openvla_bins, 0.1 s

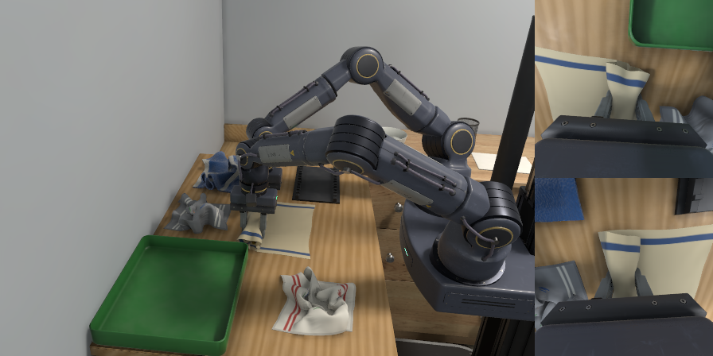R -19 84 1351, -2 89 46, 99 8 -11, 34. L -36 139 1242, -2 89 45, -99 -8 11, 36. Base. Camera 706, 2 -89 -46

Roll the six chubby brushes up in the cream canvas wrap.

127 128 128 128 128 128 73 127 128 128 128 128 128 76 128 128 128
